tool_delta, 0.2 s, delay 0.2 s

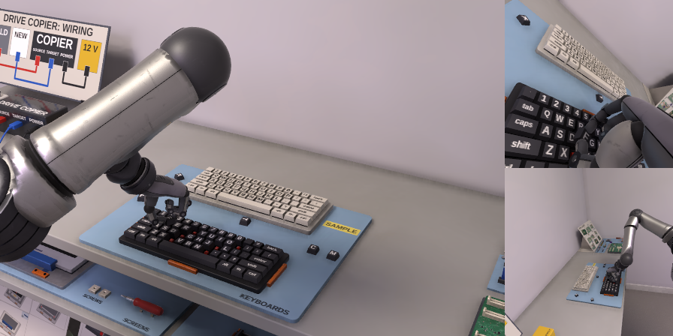R -162 618 924, 0 100 0, 87 0 50, 6, tips 14 25 91, 15 50 92, 5 37 53, -8 36 47. Base. Camera 671, -1 48 88, 100 2 0

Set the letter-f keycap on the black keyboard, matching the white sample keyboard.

R483515509499500443494t500506498i501494497m500500500r500500500 B500500500
